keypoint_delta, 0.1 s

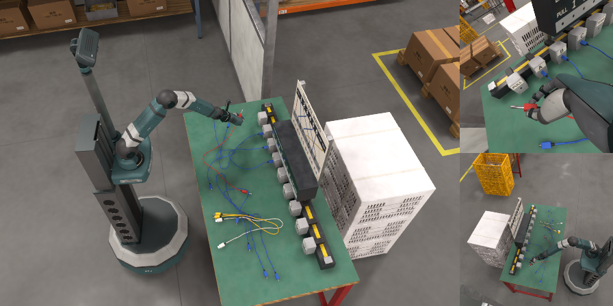R 23 1748 1605, 20 55 81, 73 47 -50, 1, tips 16 35 124, 22 57 126, 6 45 62. Base. Camera 1874, -2 80 60, 100 2 0

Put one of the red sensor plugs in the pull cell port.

R493513504529483502515485505t504529487i499473485m500500500 B500500500
